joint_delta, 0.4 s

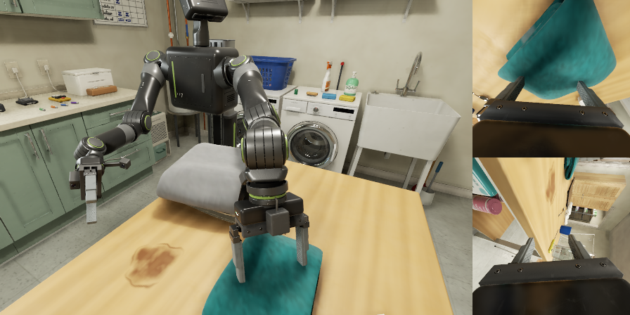R joints 56 -14 43 49 -38 22, 746 167 64, 56 77 -30, -1 37 93, 69. L joints 60 43 35 19 -85 23, 685 595 70, 24 24 -94, -71 71 0, 108. Torso joints 659. Camera 962 663 427, -79 -41 -46, -47 88 2

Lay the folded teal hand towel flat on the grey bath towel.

R503501495504501497500 L536424458417576553502
